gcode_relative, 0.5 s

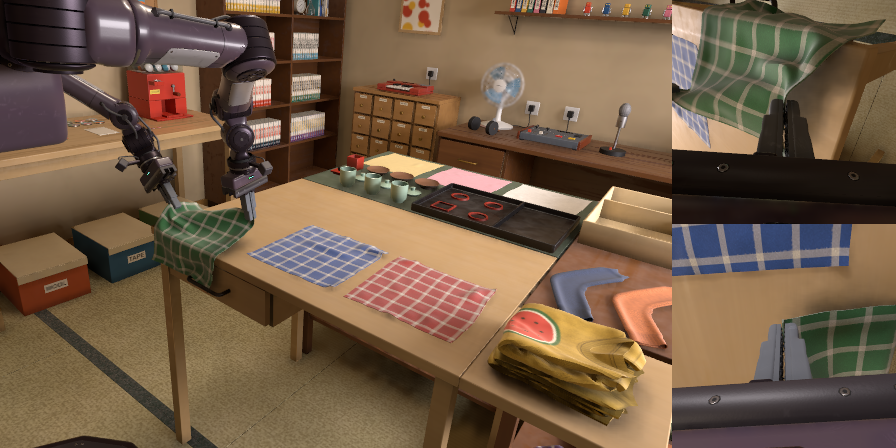R 568 -61 856, 14 -5 -99, -99 -1 -14, 2. L 512 168 833, 0 -69 -72, -1 72 -69, 2. Base. Camera -244 -889 1332, 76 52 -39, 59 -81 6

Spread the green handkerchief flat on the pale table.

T1 G91 G1 X-1.6 Y-0.1 Z1.0 A0.0 B0.0 C0.0 S0.3
T2 G91 G1 X-1.7 Y0.3 Z0.8 A0.0 B0.0 C0.0 S0.0
M100 (base) 12.5 0.1 0.0
